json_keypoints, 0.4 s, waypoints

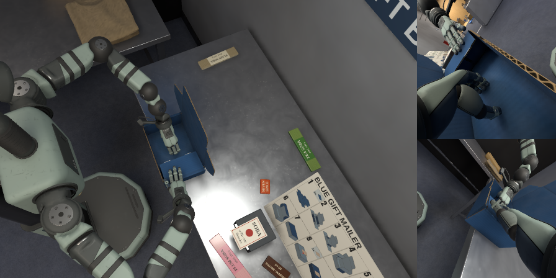R 399 -199 857, 3 13 -99, 22 97 13, 26, tips 46 87 63, 22 122 80, 4 131 83, -15 123 81. L 453 3 815, 5 -1 -100, 0 100 -1, 49, tips 9 -8 104, 17 -70 105, 3 -70 105, -10 -70 102. Base. Camera 338 -502 2097, 20 33 -92, 90 -43 4
{"right": {"points": [395.1, -214.7, 975.5, 393.9, -221.7, 853.4, 404.4, -176.8, 859.6], "thumb": [46.4, 87.3, 62.7], "index": [22.3, 121.5, 80.1], "middle": [3.8, 131.3, 82.5], "ring": [-14.6, 122.6, 81.0]}, "left": {"points": [446.7, 3.4, 934.4, 452.7, 36.9, 814.3, 452.6, -31.7, 814.7], "thumb": [9.4, -8.4, 104.0], "index": [17.5, -69.7, 104.7], "middle": [3.3, -69.7, 105.2], "ring": [-10.2, -69.9, 102.1]}, "base": [0.0, 0.0, 0.000]}

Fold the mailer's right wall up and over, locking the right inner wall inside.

{"right": {"points": [396.6, -216.1, 971.7, 394.7, -222.3, 850.0, 404.5, -180.7, 855.3], "thumb": [45.9, 87.7, 62.8], "index": [22.5, 119.4, 83.1], "middle": [3.8, 126.8, 88.0], "ring": [-15.5, 120.1, 81.5]}, "left": {"points": [444.1, 9.0, 982.7, 448.5, 43.0, 862.9, 448.5, -23.8, 862.6], "thumb": [12.8, -10.1, 104.5], "index": [17.6, -69.6, 104.9], "middle": [3.5, -69.5, 105.7], "ring": [-10.3, -69.8, 102.0]}, "base": [0.0, -0.1, 0.000]}
